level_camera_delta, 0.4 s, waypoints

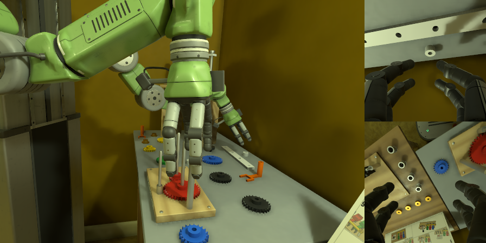R 23 122 337, 9 100 -2, 24 0 97, 100, tips 18 -58 146, 18 58 146, -18 58 146, -18 -58 146. L 294 251 930, 56 83 -1, 1 1 100, 35, tips 18 26 147, 18 -25 146, -18 -25 146, -18 25 147. Base. Camera 335, 1 20 98, 100 -5 0

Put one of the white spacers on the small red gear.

R500500500500500500501t500500500i500500501m500500501r500500501 L500505511501500498501t500500500i500500500m500500500r500499500 B500500500
